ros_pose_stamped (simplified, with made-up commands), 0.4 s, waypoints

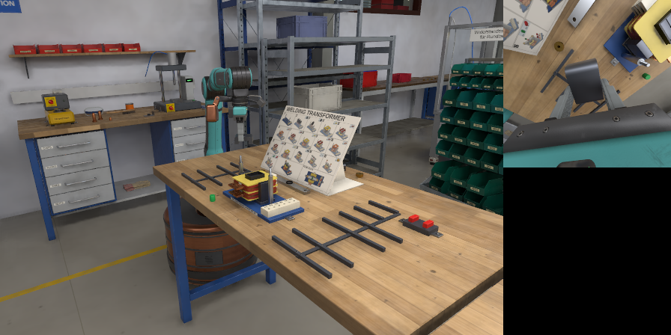R 677 -372 184, 0 0 -100, 64 -77 0, 50. Base. Camera 1623 -1331 495, -65 69 -31, 74 67 -3
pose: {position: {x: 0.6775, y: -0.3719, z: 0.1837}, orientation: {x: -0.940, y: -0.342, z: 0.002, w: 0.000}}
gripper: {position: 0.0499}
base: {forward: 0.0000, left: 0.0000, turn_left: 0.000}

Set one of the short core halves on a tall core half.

pose: {position: {x: 0.7708, y: -0.4504, z: 0.1898}, orientation: {x: -1.000, y: 0.002, z: -0.001, w: -0.001}}
gripper: {position: 0.0396}
base: {forward: 0.0001, left: 0.0002, turn_left: 0.000}
